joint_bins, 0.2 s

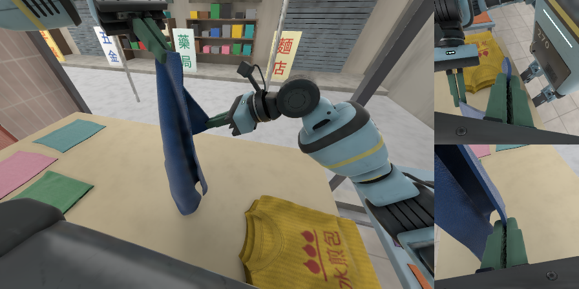R joints 87 12 -53 99 82 -65 -12, 467 124 1179, 8 86 -50, 100 -7 4, 3. L joints 151 47 -113 82 -7 94 -77, 404 185 1350, -38 -73 -57, -87 49 -3, 3. Torso joints 474. Base. Head 15 42. Camera 148 22 1401, 72 19 -67, 26 -97 0

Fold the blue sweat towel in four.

131 129 127 131 124 125 133 1 128 118 130 117 118 145 119 12 128 128 128 128 128 128
